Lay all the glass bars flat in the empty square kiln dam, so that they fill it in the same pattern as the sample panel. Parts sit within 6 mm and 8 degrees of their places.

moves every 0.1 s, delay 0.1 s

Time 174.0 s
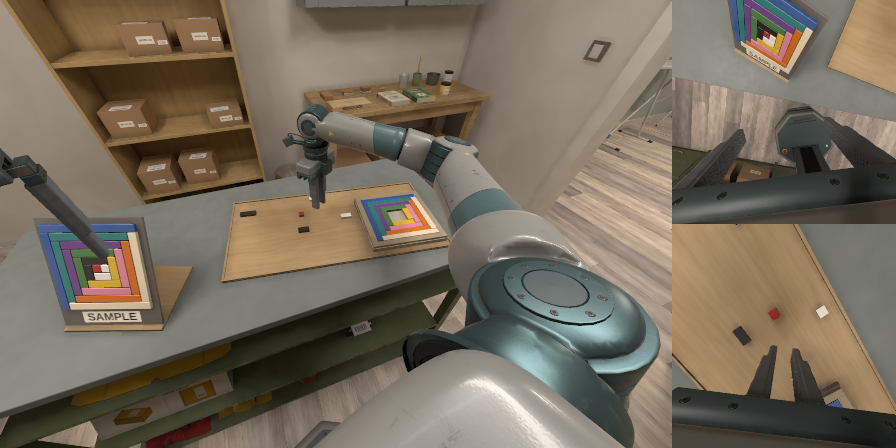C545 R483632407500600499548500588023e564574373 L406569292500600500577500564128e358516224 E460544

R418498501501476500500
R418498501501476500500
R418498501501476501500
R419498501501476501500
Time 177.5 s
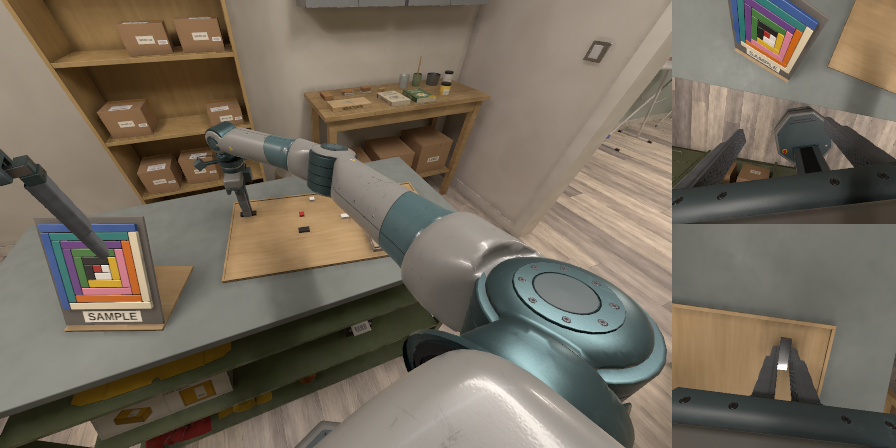C545 R424644408500600500481500598016e499574365 L407569292500600500577500564128e358516224 E460544

hold
R502484499
R505471499
R518462498
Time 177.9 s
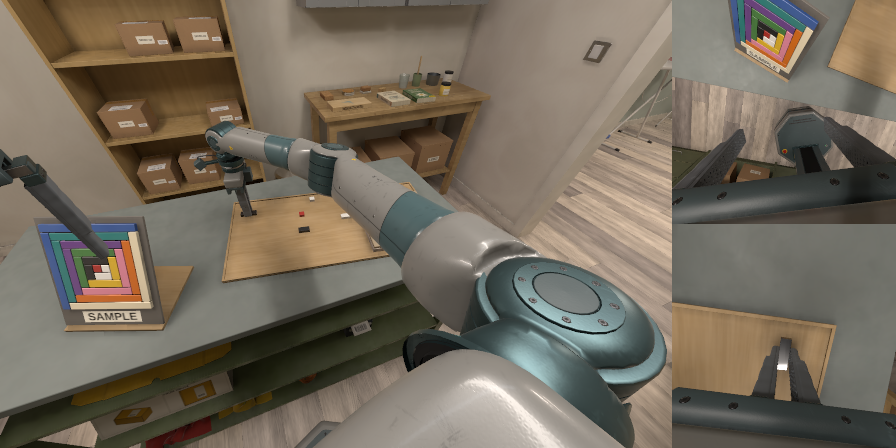C545 R425643408500600500481500598016e499574365 L407569292500600500577500564128e358516224 E460544

R535466498500500499500
R554476497500500498500
R568487498
R576494497499500498500
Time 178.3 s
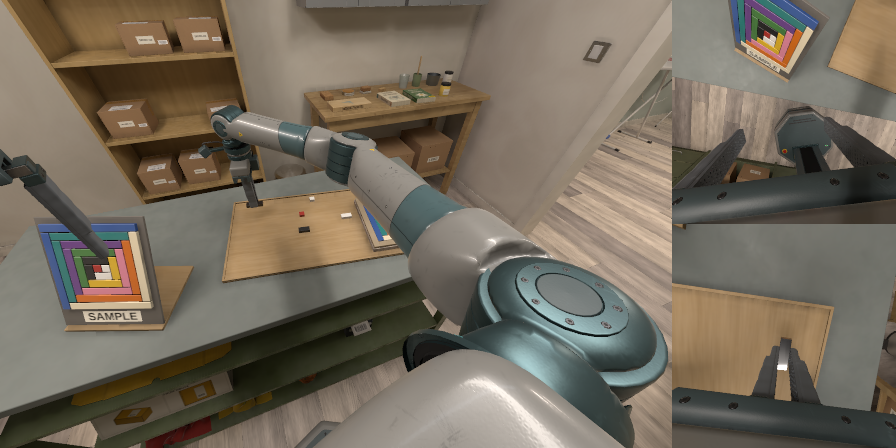C545 R437632408501600501481499598016e514570372 L407569292500600500577500564128e358516224 E460544

R580498496499500498500
R581499496499500497500
R581499496
R581499496499500497500
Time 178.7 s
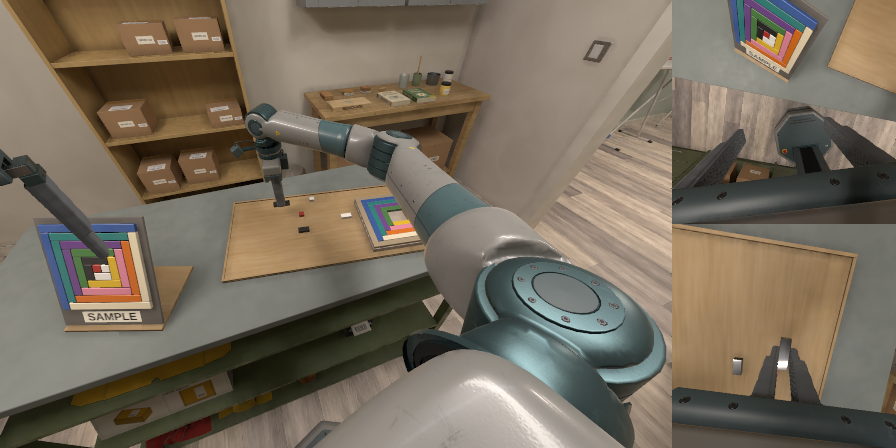C545 R458632408502600502480499598016e533571375 L407569292500600500577500564128e358516224 E460544

R580499496
R580500496500500498500
R580499497500500498500
R580499496500500497500
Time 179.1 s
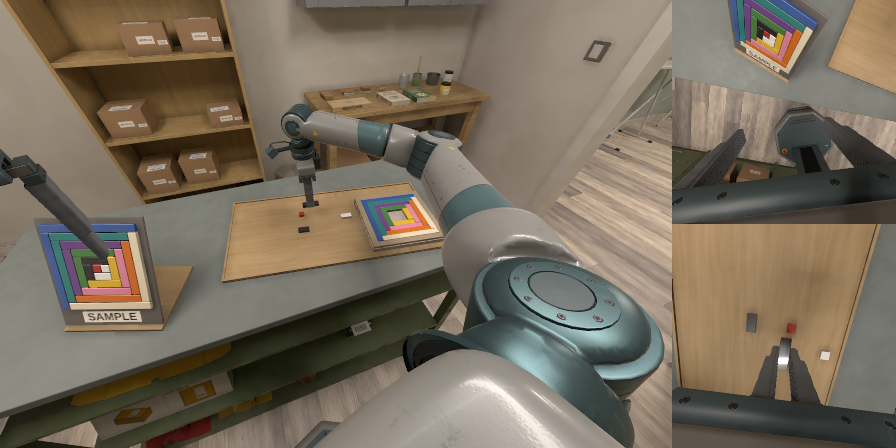C545 R482632407504600502480499598016e555571375 L406569292500600500577500564128e358516224 E460544

R580499496
R580499496500500497500
R579499496
R579499497500500498500
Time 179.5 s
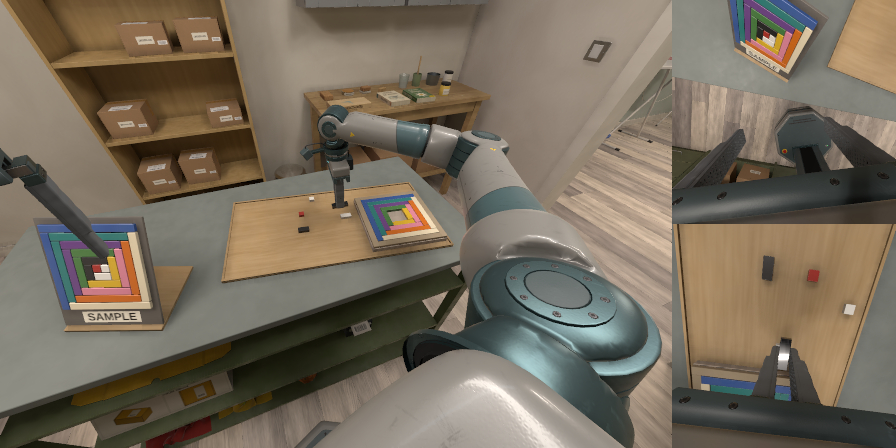C545 R509632407507600502480499598016e581569369 L406569292500600500577500564128e358516224 E460544

R579498497500500498500
R579498496500500498500
R578498496500500498500
R573498496500500497500
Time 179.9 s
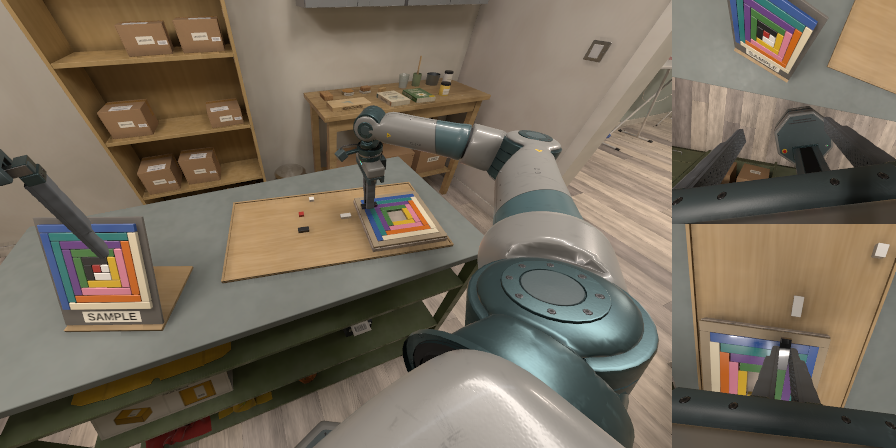C545 R530632406508600502480499598016e595566363 L406569292500600500577500564128e357516224 E460544

R565499497
R547503497500500499500
R530508498500500501500
R514508498
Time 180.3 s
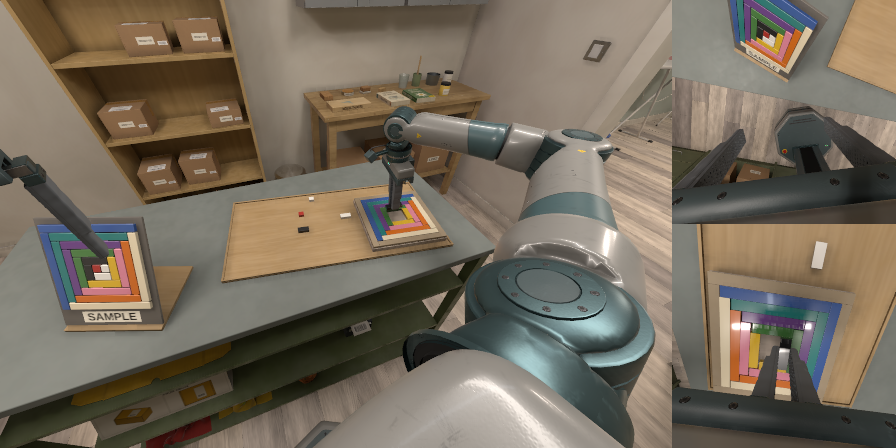C545 R548633406510599502480500598016e609562354 L406569292500600500577500564128e357516224 E460544

hold
hold
hold
hold
hold
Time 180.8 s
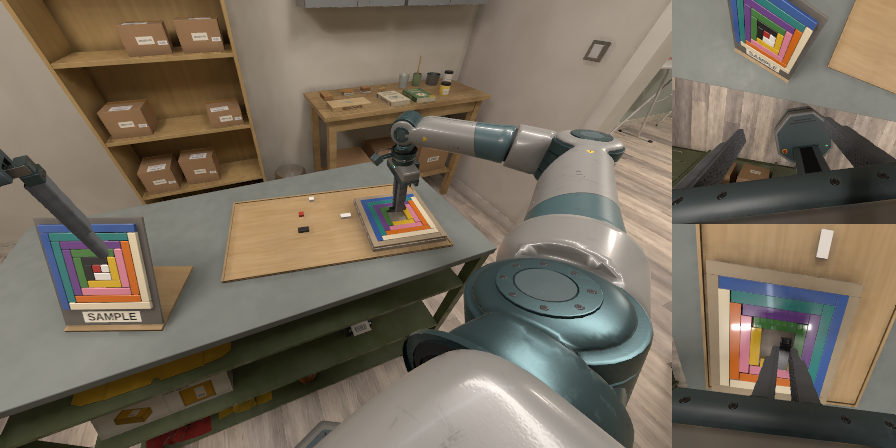C545 R551635406509600502480500598016e612561352 L406569292500600500577500564128e357516224 E460544

hold
hold
R499498499
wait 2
R498502500
R497504501500500501500
R497506501
R498505500
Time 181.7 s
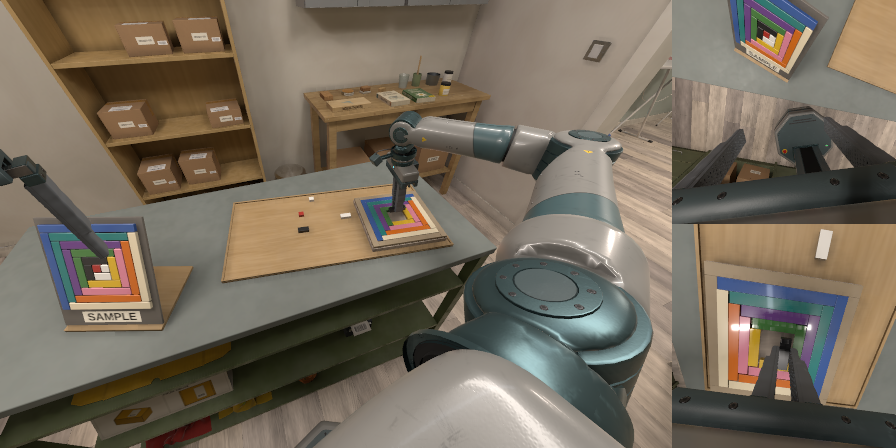C545 R550636406509600502480500598016e612561353 L406569292500600500577500564128e357516224 E460544

R498503499500500501500
R497501499500500502500
R498501499500500503500
R499502500499500504500
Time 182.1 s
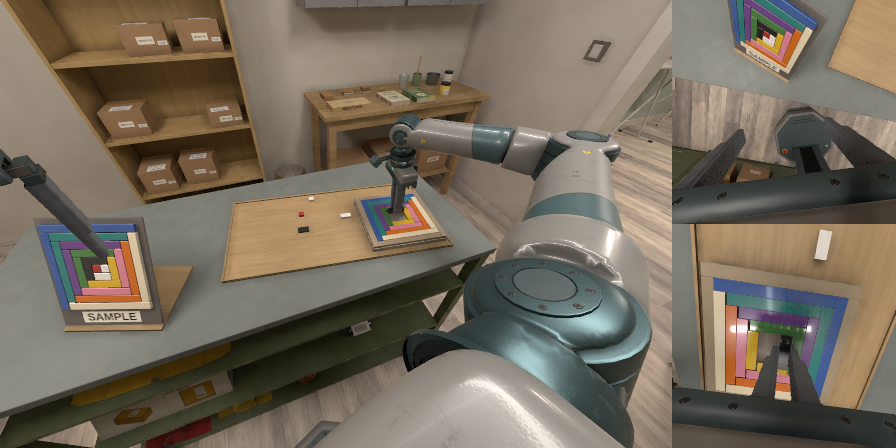C545 R549637407507600502480500598016e611562353 L406569292500600500577500564128e357516224 E460544

R500504501499500505500
R499504502499500506500
hold
R500501500500500503500
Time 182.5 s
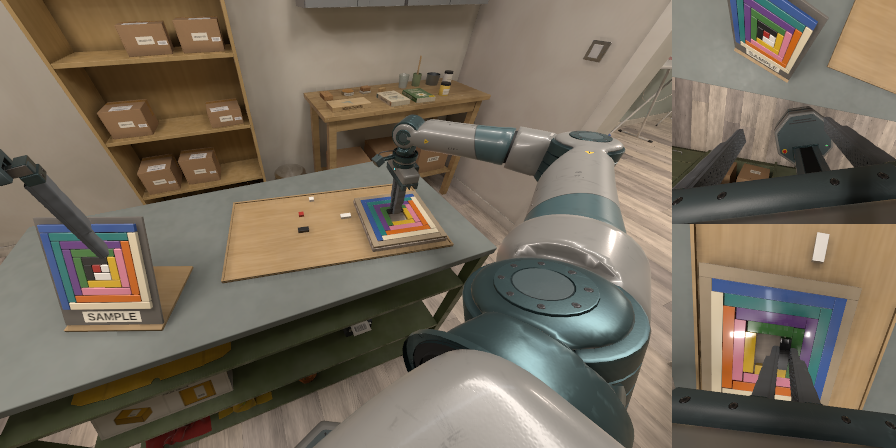C545 R549639407502600500480500598016e612562352 L406569292500600500577500564128e357516224 E460544

hold
hold
hold
R500499499500500500510
R500499499500500500507
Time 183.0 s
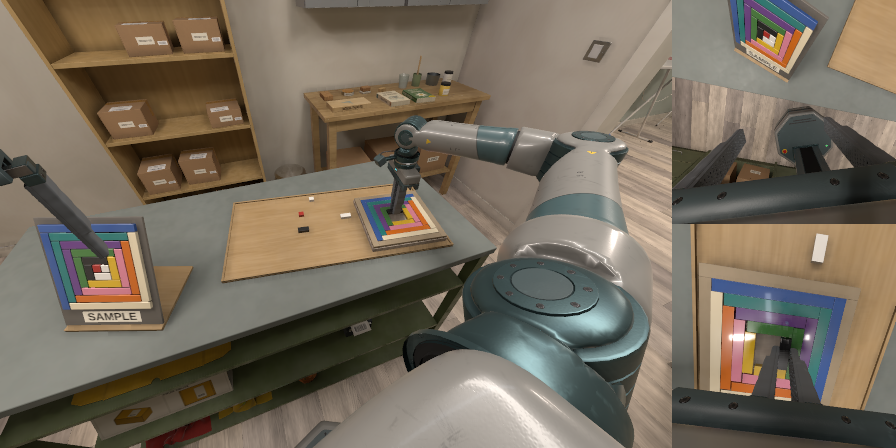C545 R549639407500600500480500598016e613561352 L406569292500600500577500564128e357516224 E460544

hold
R499498499
hold
hold
hold
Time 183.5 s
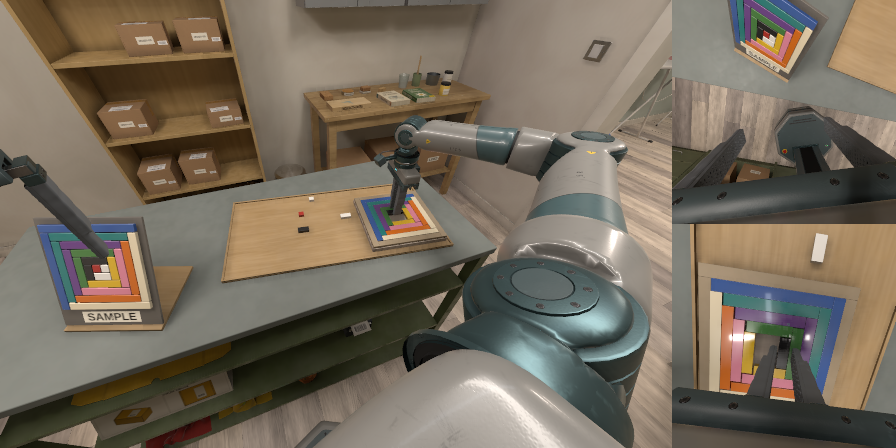C545 R549639408500600500480500598023e613561352 L406569292500600500577500564128e357516224 E460544

hold
R494488497
R485478495
R469475491
R455481487
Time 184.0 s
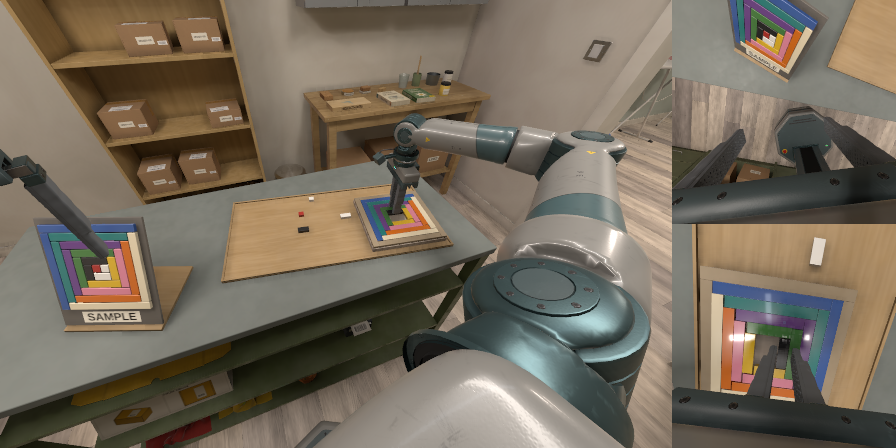C545 R548637407500600500480500598023e612561352 L406569292500600500577500564128e357516224 E460544

R442489485e467509524
R434495484e459511528
R430497483
R429498482
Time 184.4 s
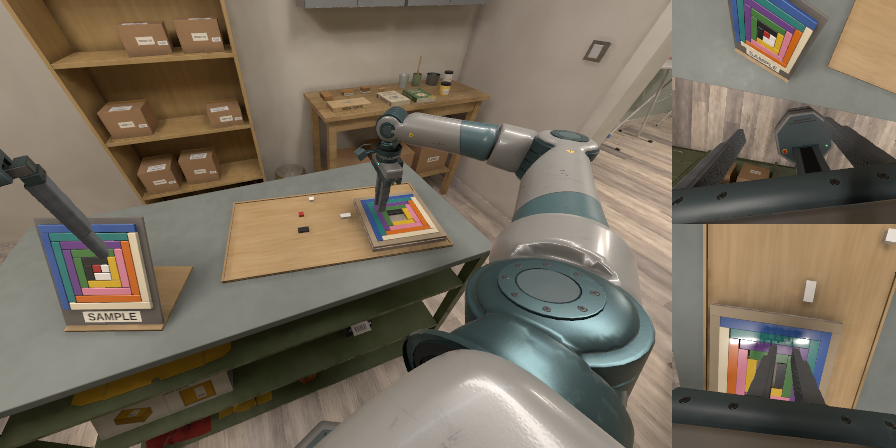C545 R533633404500600500480500598023e604564358 L406569292500600500577500564128e357516224 E460544

R428498482
R429498482
R428498482
R428499482
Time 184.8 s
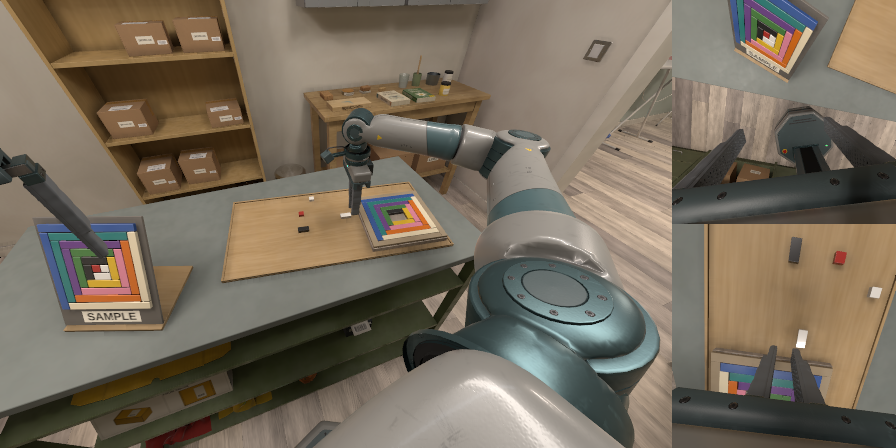C545 R511632399501600500480500598023e590567366 L406569292500600500577500564128e357516224 E460544

R428499482
R429500482
R434505483
R441512485
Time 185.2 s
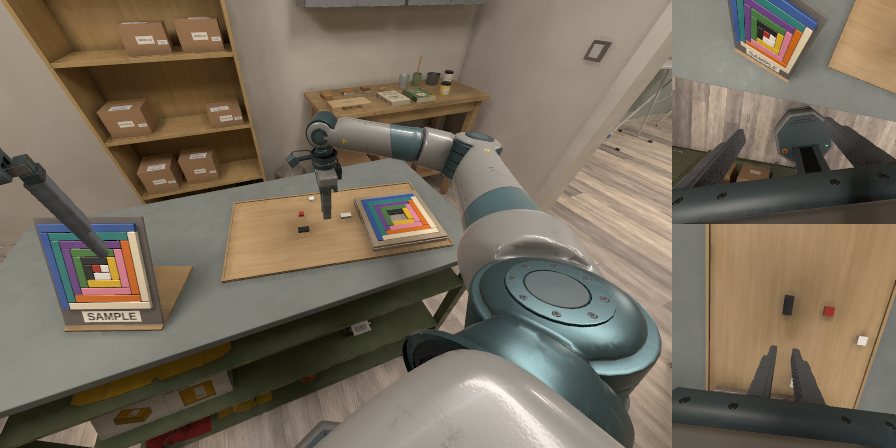C545 R487632393501600500480500598023e567572373 L406569292500600500577500564128e358516224 E460544

R457518488
R474520492
R488515495
R496508498
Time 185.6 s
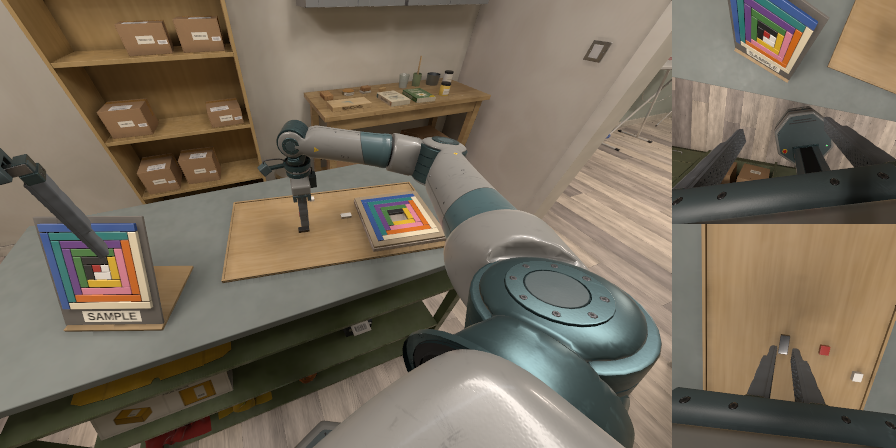C545 R475637390501600500480500598023e558575374 L406569292500600500577500564128e358516224 E460544

hold
hold
hold
hold
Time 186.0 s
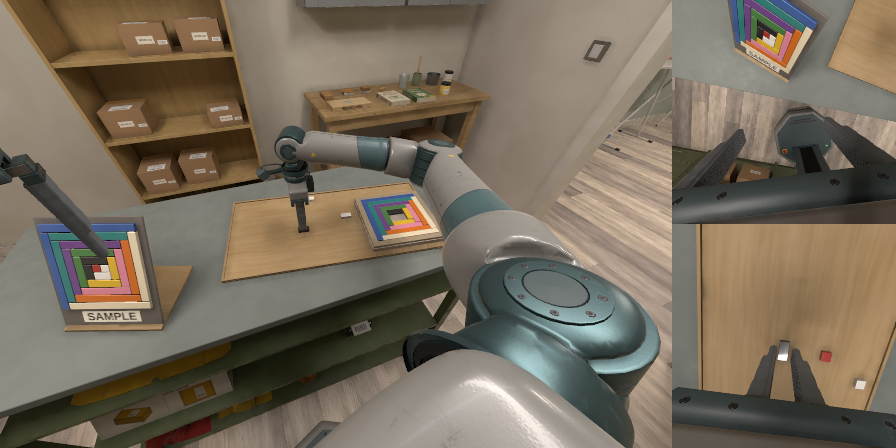C545 R473639390500600500480500598023e557576374 L406569292500600500577500564128e358516224 E460544

R501504498
R502508498
R502512498
R501512499
R500509499
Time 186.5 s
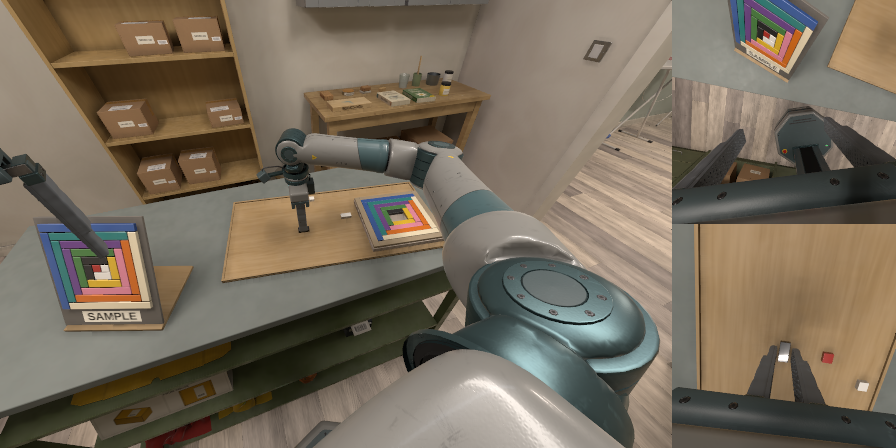C545 R474641389500600500480500598023e557577374 L406569292500600500577500564128e358516224 E460544

hold
hold
R501499499500499500477
R501499499
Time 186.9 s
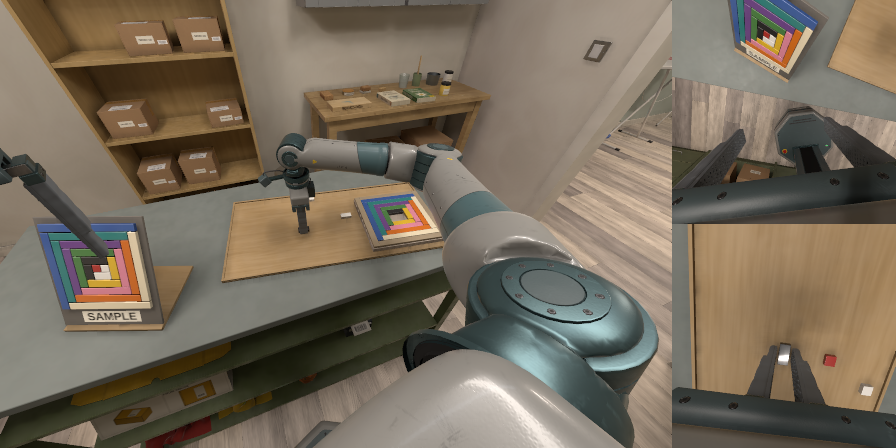C545 R474644389500600500480500598023e557578374 L406569292500600500577500564128e358516224 E460544

hold
R500499499
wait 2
R500484499e498491502
R502471499500502500500
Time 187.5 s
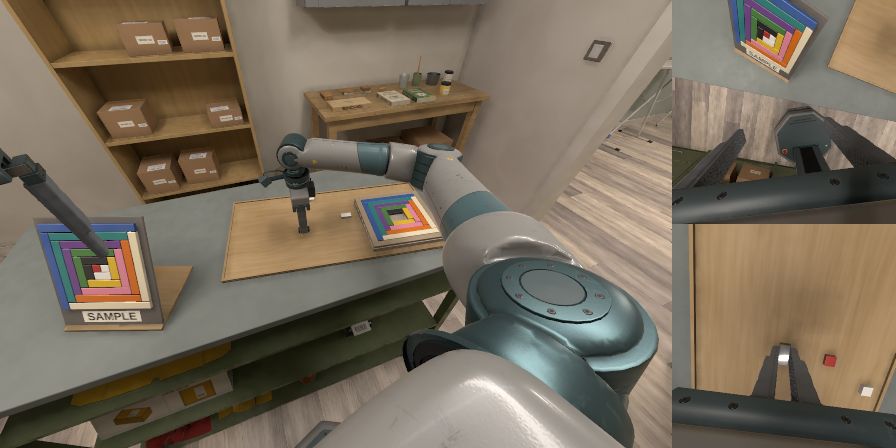C545 R474644389500600500479500598016e557578374 L406569292500600500577500564128e358516224 E460544

R511463500500509500500
R522466501500517500500
R534476503500523500500
R543486504500526500500
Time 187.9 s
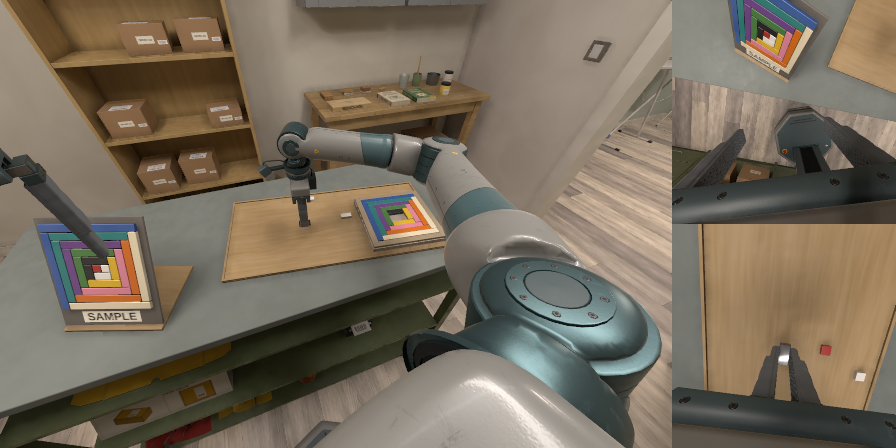C545 R477634390500600500489500599016e562573374 L406569292500600500577500564128e358516224 E460544

R548494505500527500500
R551498505500528500500
R551498506500528500500
R551498505500528500500
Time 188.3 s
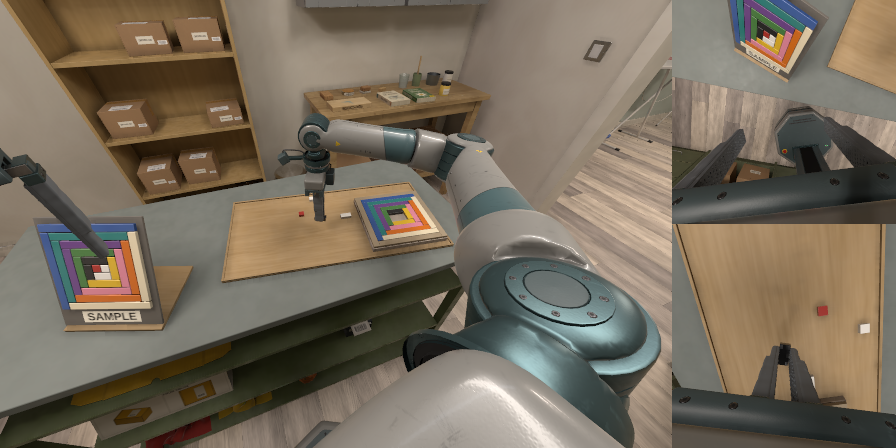C545 R489632391500600500514500599016e572572372 L406569292500600500577500564128e358516224 E460544

R551499505500528500500
R551499505500528499500
R551498505500528499500
R551498505500528500500
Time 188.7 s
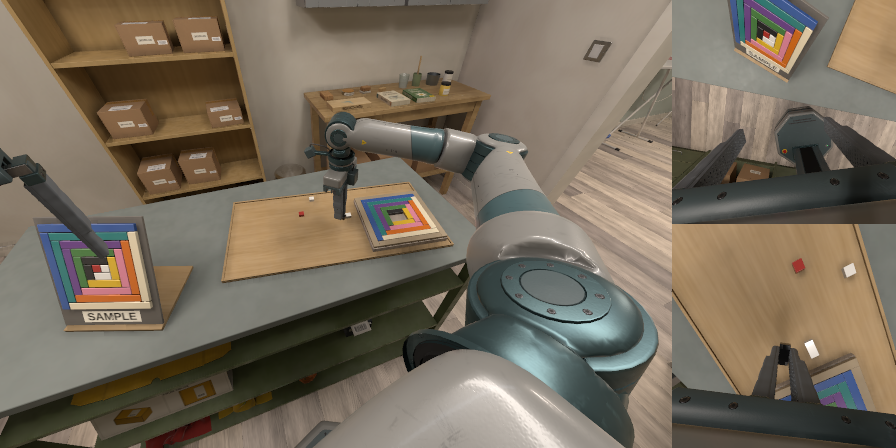C545 R507632394500600500545500589016e589569366 L406569292500600500577500564128e358516224 E460544

R551498505500528500500
R552499505500528500500
R551499505500528500500
R551499505500528500500
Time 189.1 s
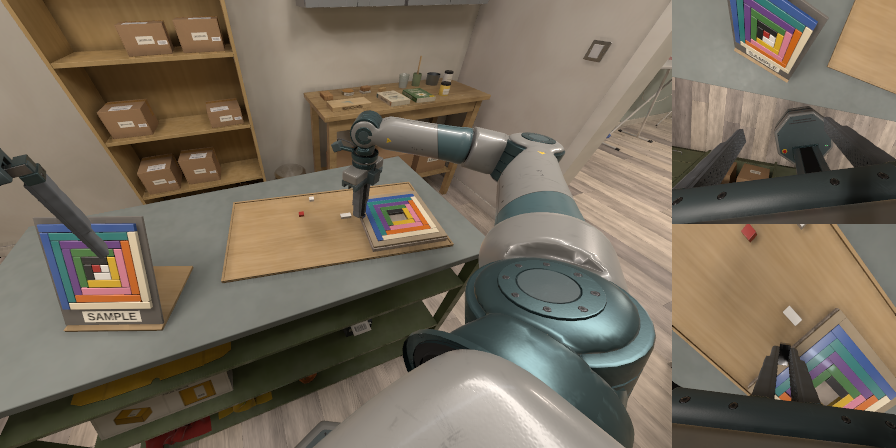C545 R520632396500600500567500574016e598567361 L406569292500600500577500564128e357516224 E460544

R551498505500528500500
R550498505500528499500
R547498505500528499500
R542500504500528499500
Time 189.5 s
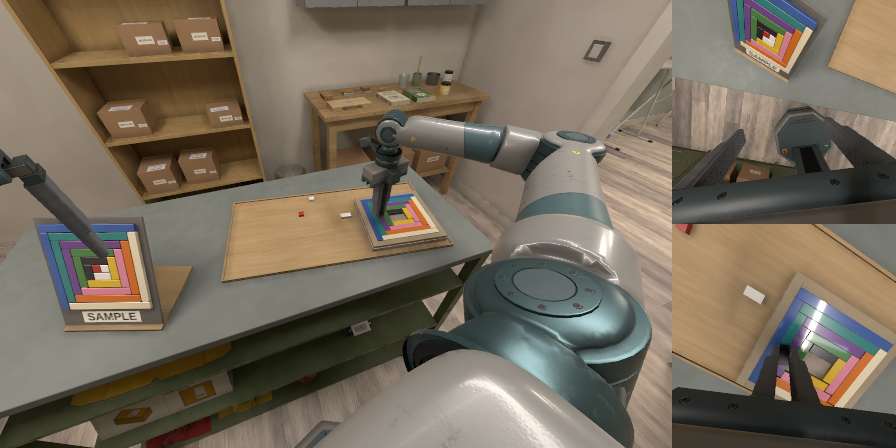C545 R537632398500600500587500548016e611562353 L406569292500600500577500564128e357516224 E460544

R531505503500525500500
R519510501501521500500
R509509500501514500500
R504506499
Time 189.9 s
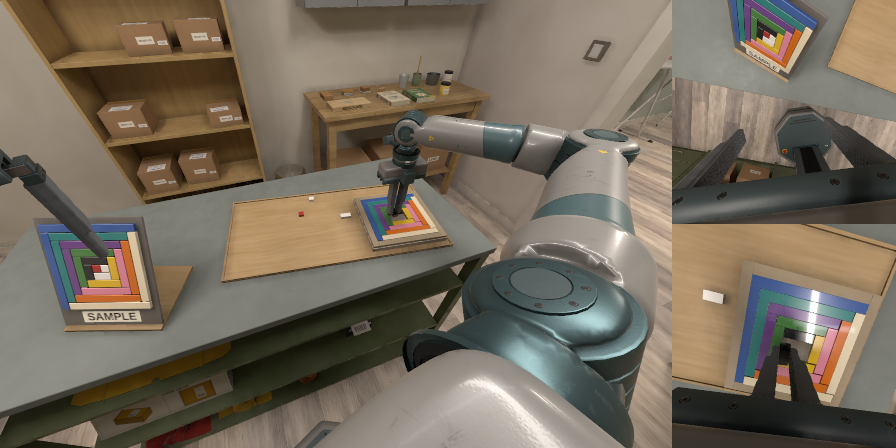C545 R547634399500600500597500524016e616560349 L406569292500600500577500564128e357516224 E460544

hold
hold
hold
R499501498
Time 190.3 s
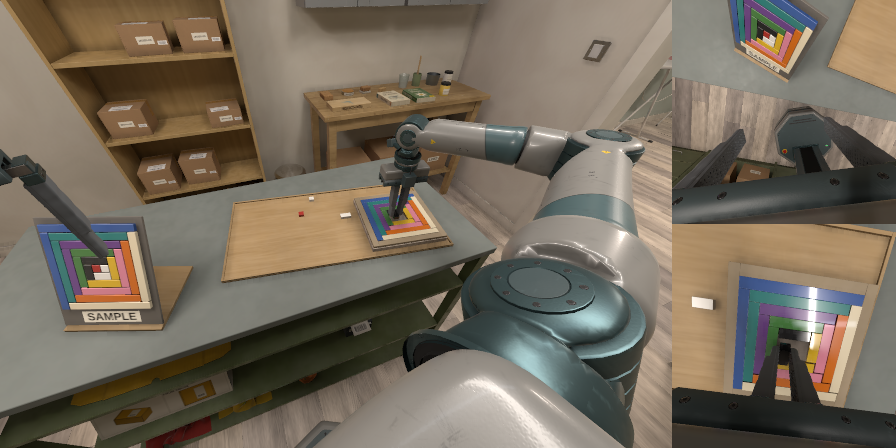C545 R547635399500600500598500520016e616560349 L406569292500600500577500564128e357516224 E460544

R498504498
R498507498
R498509498
R498508498
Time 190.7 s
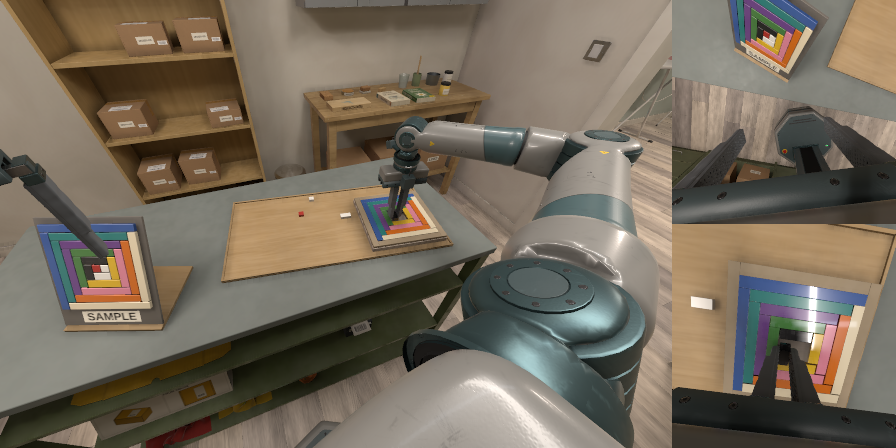C545 R547637399500600500598500520016e616560349 L406569292500600500577500564128e357516224 E460544

R497506498
hold
R497505498
hold
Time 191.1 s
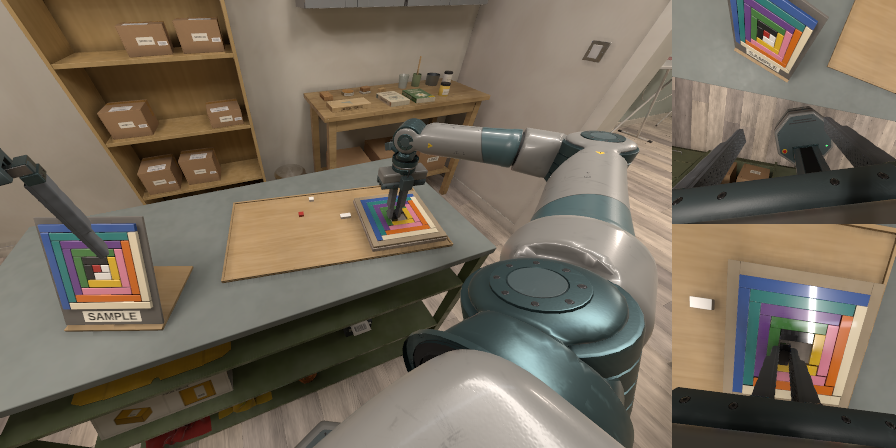C545 R546638400501600500598499520016e615561350 L406569293500600500577500564128e357516225 E460544

hold
R499500499
R501496499
R501495500
R501496502
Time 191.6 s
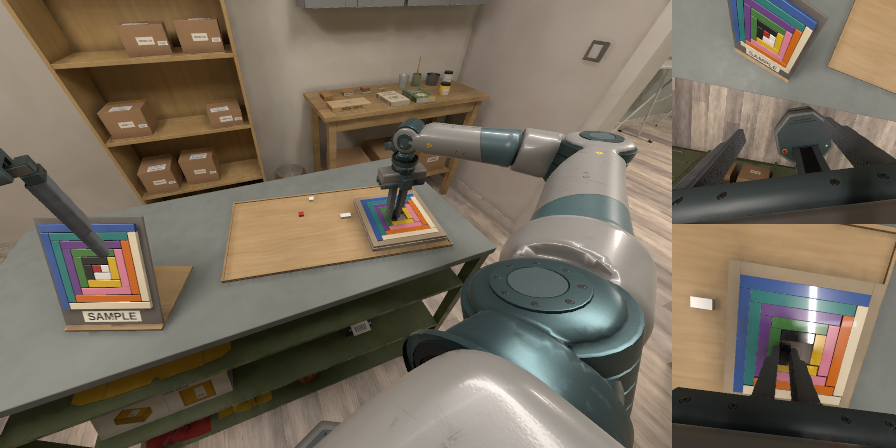C545 R546638399500600500598500520016e615561350 L406569293500600500577500564128e357516225 E460544

hold
R500499500
R500502499
R500505499
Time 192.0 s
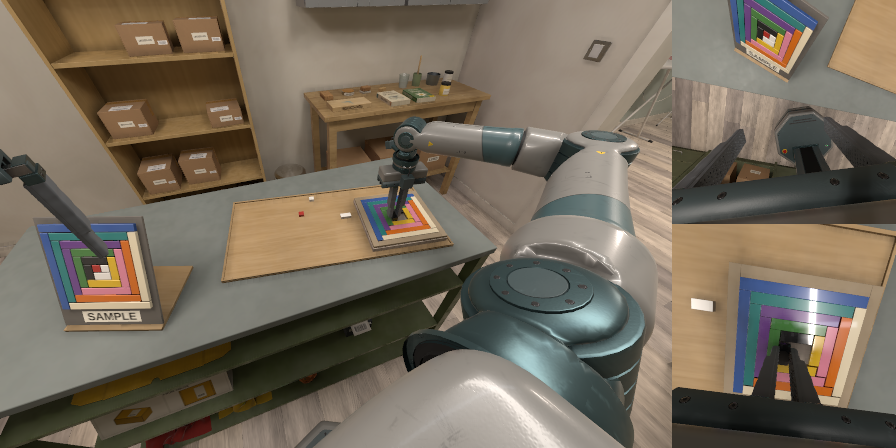C545 R546637400500600500598500520016e615560350 L406569292500600500577500564128e357516224 E460544

R499505499
R498504499
hold
R498500498
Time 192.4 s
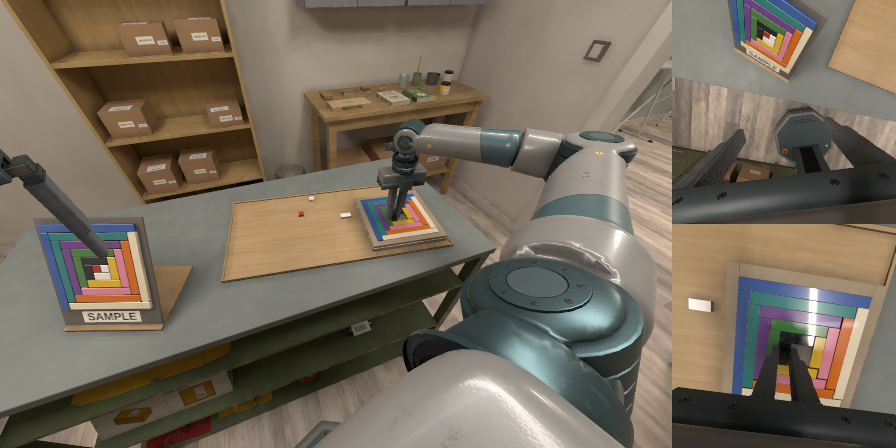C545 R546639400500600500598500520016e615561350 L406569292500600500577500564128e357516224 E460544

hold
hold
hold
R499499499500500500510
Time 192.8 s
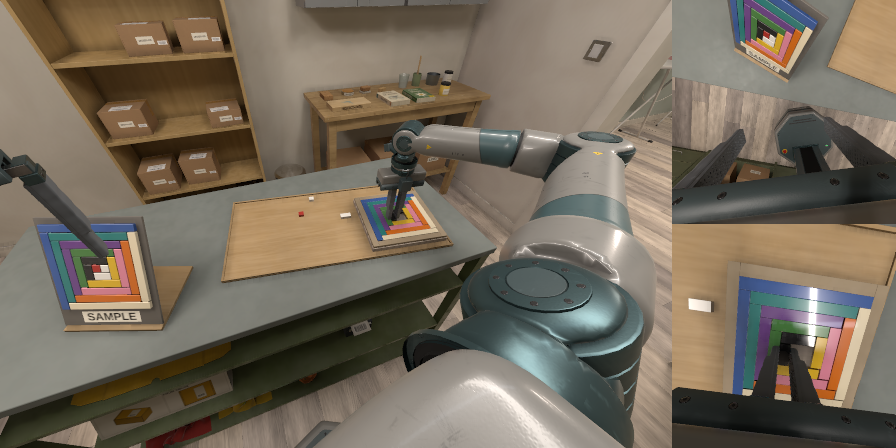C545 R546639400500600500598500520016e615561350 L406569292500600500577500564128e357516224 E460544

R499499499500500500507
hold
hold
hold
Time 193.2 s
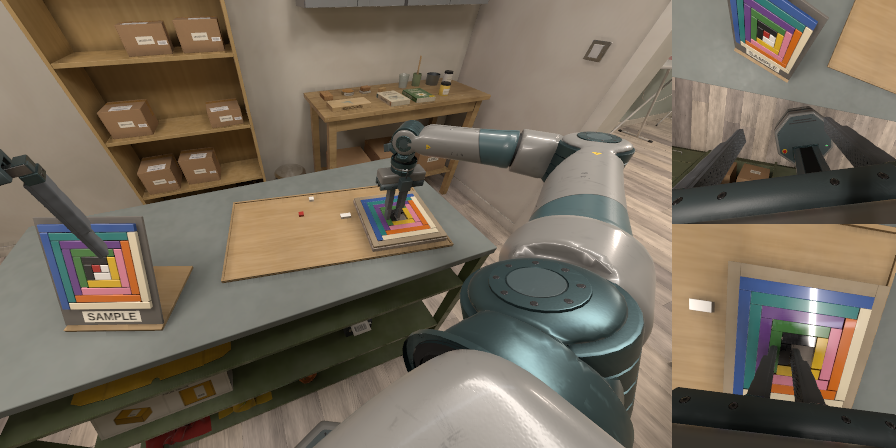C545 R546639400500600500598500520023e614561350 L406569292500600500577500564128e357516224 E460544

hold
R498487499500494500500
R495477499500488500500
R489474500500481500500
R484480501500477500500
R480489502500475500500e485502513
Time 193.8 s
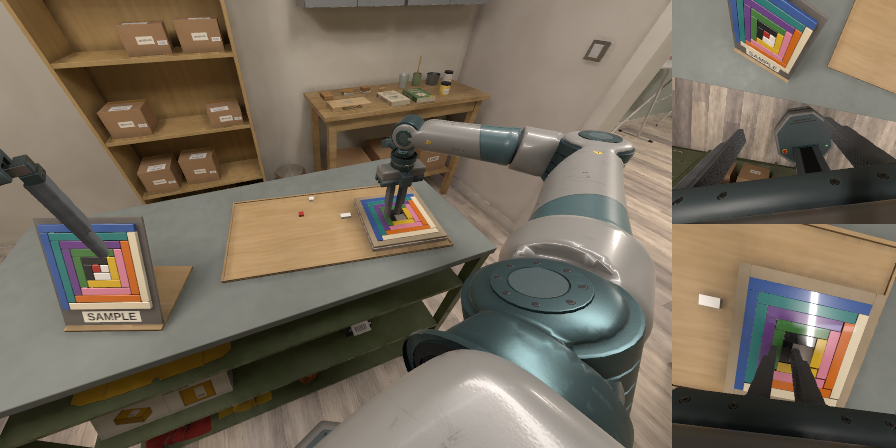C545 R544634400500600500595500532023e613561351 L406569292500600500577500564128e357516224 E460544

R477495503500474500500e482506514
R476497503500474500500e481504515
R475498503500474500500e478508516
R475498503500474500500
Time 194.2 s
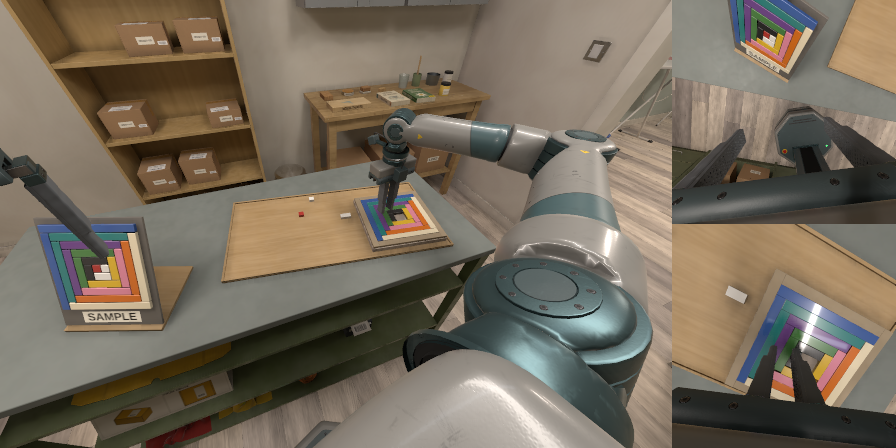C545 R538632401500600500585500553023e610562354 L406569292500600500577500564128e357516224 E460544

R475498503500474500500
R475499503500474500500
R475499503501474500500
R475499503501474500500
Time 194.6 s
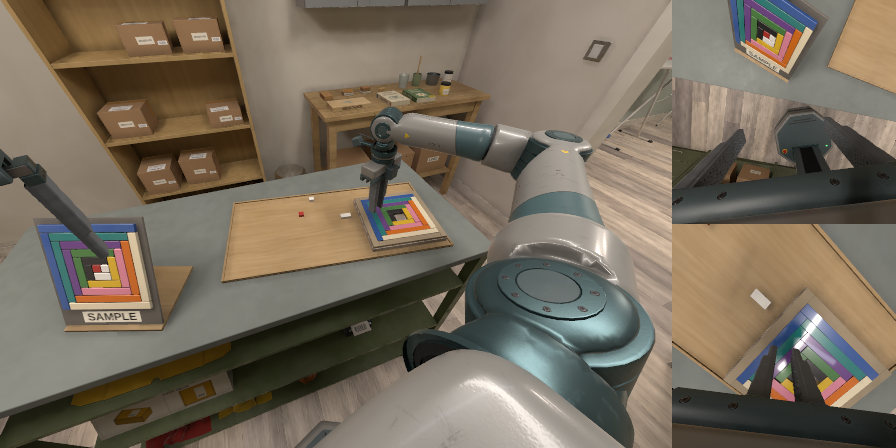C545 R531632402500600500567500574023e604564358 L406569292500600500577500564128e357516224 E460544

R475499503501474500500
R475498503500474500500
R475499503500474500500
R475498503500474500500
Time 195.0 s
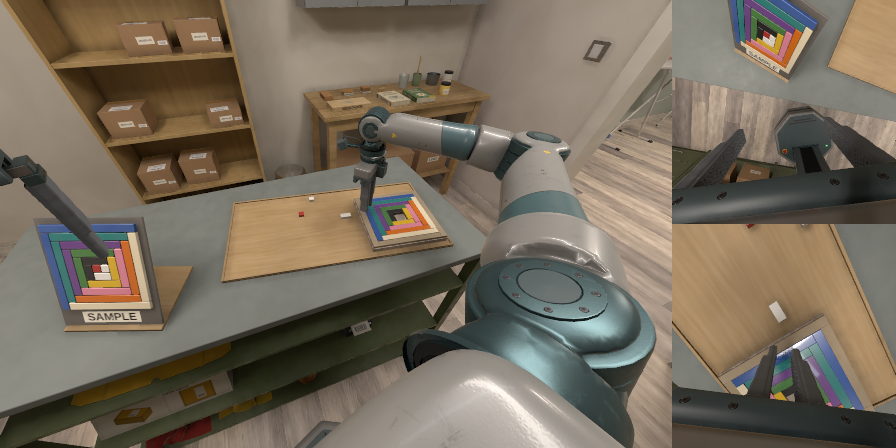C545 R522632404500600500541500591023e596567363 L406569292500600500577500564128e357516224 E460544

R475499503500474500500
R475498503500474500500
R475500503500474500500
R477505502500474500500
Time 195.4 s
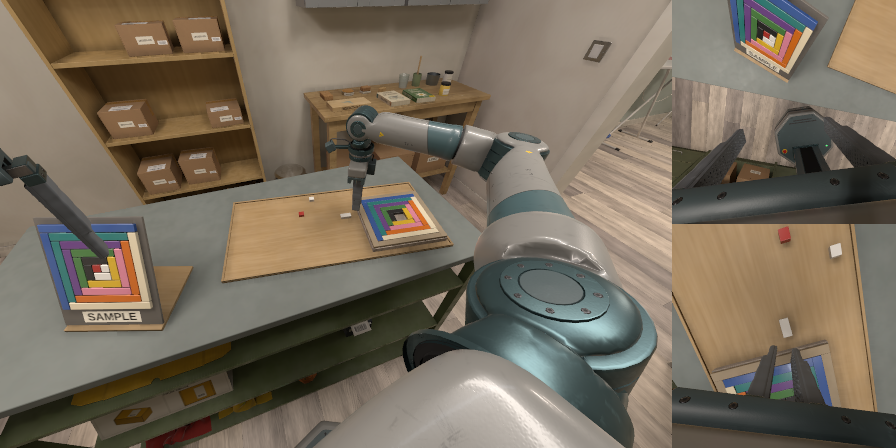C545 R516632405500600500518500598023e591568365 L406569292500600500577500564128e357516224 E460544

R479512502500475500500
R485518501501477500500
R491520500501481500500
R496515500501487500500
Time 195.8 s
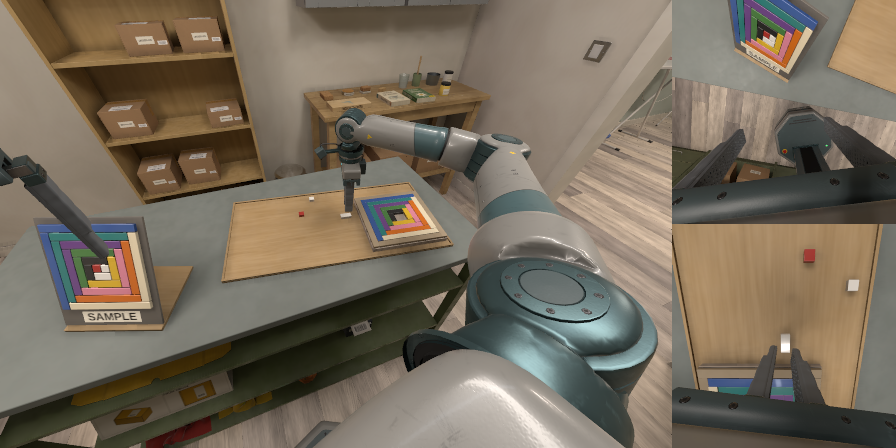C545 R509635406500600500491500600023e585570368 L406569292500600500577500564128e358516224 E460544

hold
hold
hold
hold
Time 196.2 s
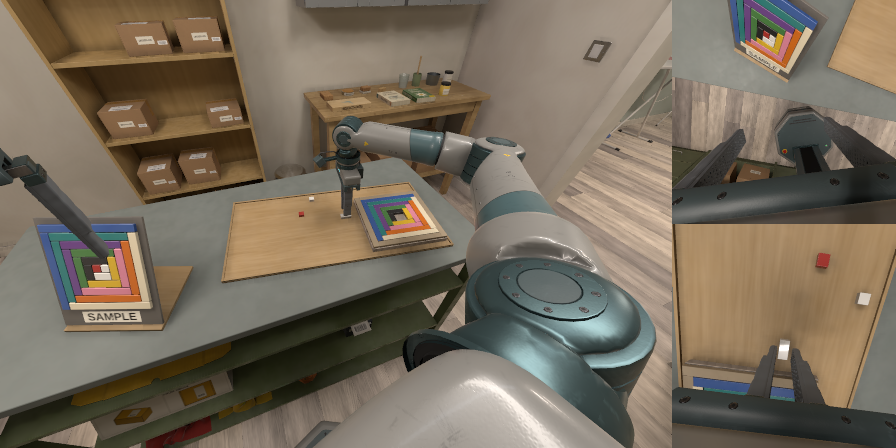C545 R508639406500600500480500598023e584572368 L406569292500600500577500564128e357516224 E460544

hold
R500503498
R500508498
R500511498500499500500
R499512498
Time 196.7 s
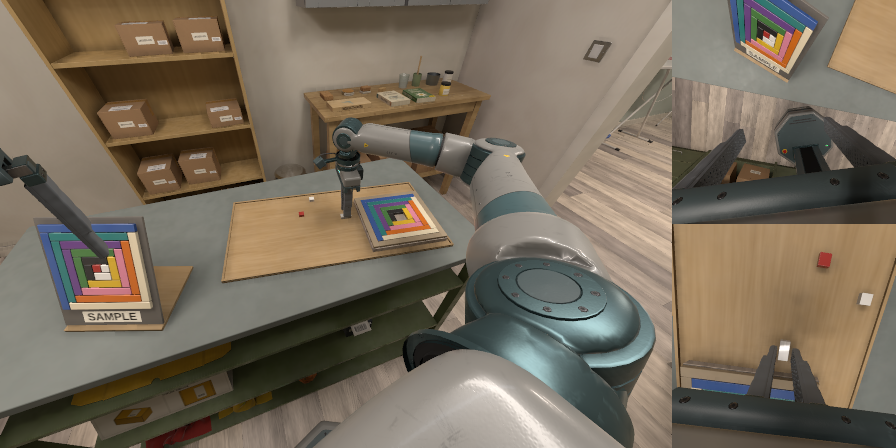C545 R508641406500600500480500598023e584572368 L406569292500600500577500564128e358516224 E460544

R499508498
hold
R500501499
R500500499500500500477
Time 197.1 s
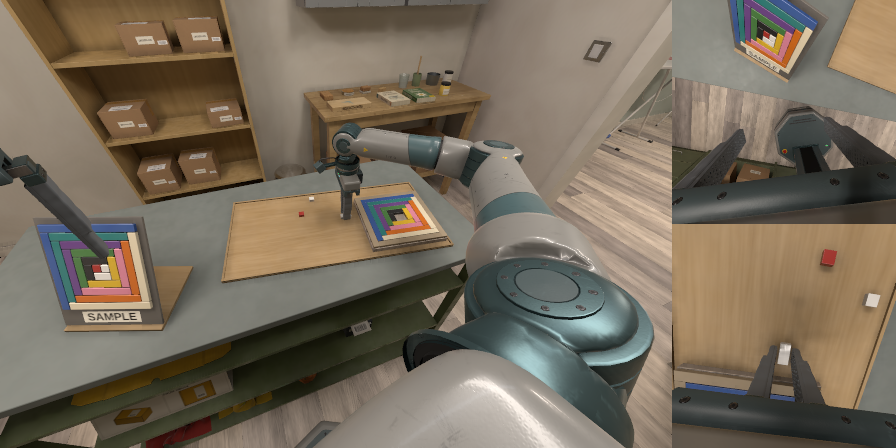C545 R508644406500600500479500598023e584573367 L406569292500600500577500564128e358516224 E460544

R500499499
hold
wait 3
R500484499
R502471498e500488502
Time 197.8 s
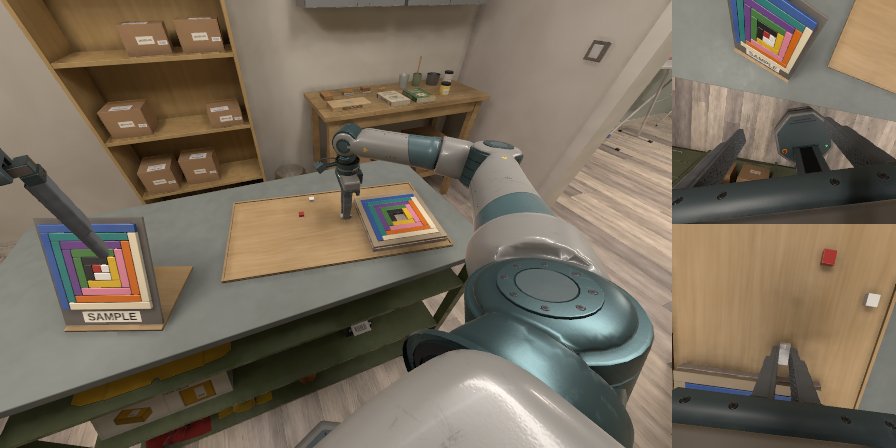C545 R508644406500600500479500598016e584573368 L406569292500600500577500564128e358516224 E460544

R514463497
R528466494
R545477492500501500500
R556487490
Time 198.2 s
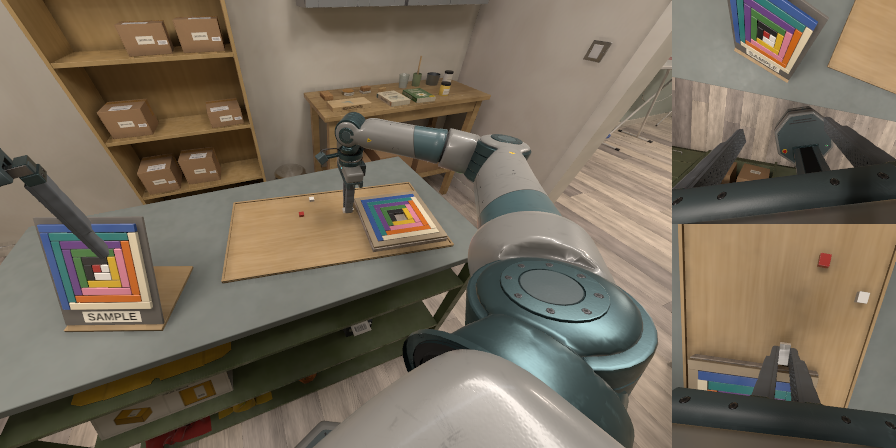C545 R513634405500600500479500598016e590568366 L406569292500600500577500564128e358516224 E460544

R562494489
R565497488
R565497488
R564498488
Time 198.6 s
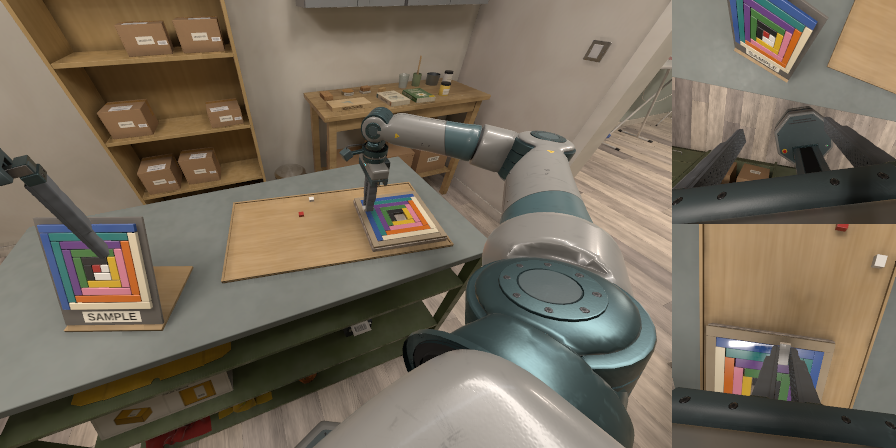C545 R531633403500600500480500598016e606563357 L406569292500600500577500564128e357516224 E460544

R561498489
R554500490
R540505492
R525510495500501500500
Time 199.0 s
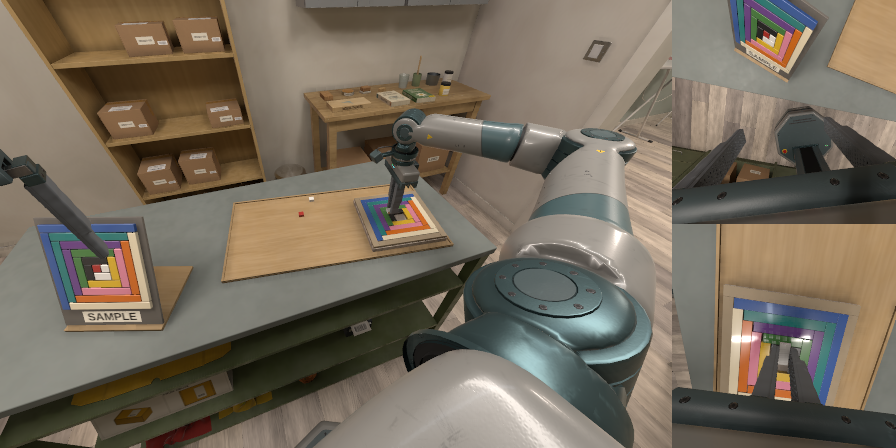C545 R549633400500600500480500598016e617558348 L406569292500600500577500564128e357516224 E460544

hold
R504506498
hold
hold
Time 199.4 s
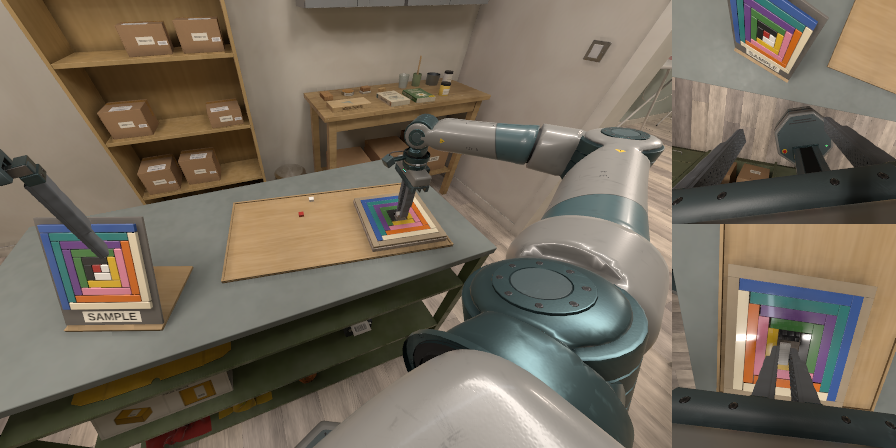C545 R553635399500600500481500598016e619557346 L406569293500600500577500564128e357516224 E460544

hold
R501501498
R500504497500499500500
R500507497
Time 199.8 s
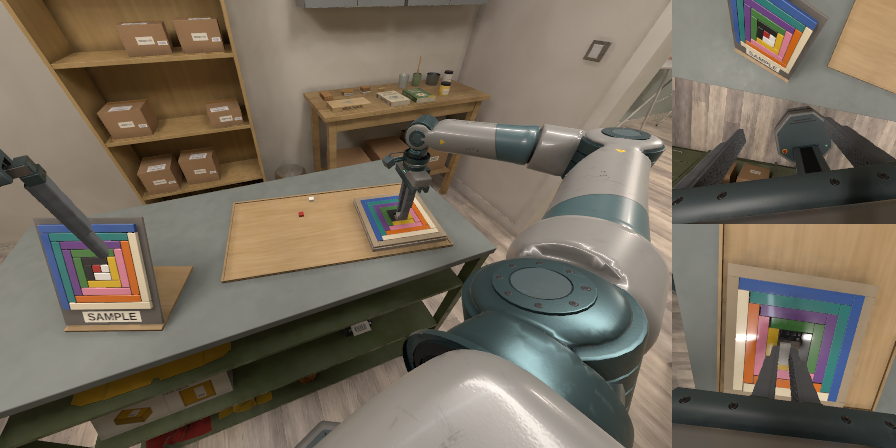C545 R553636399500600500481500598016e619557346 L406569292500600500577500564128e357516224 E460544

R500509497
R501508496
R501505495
hold
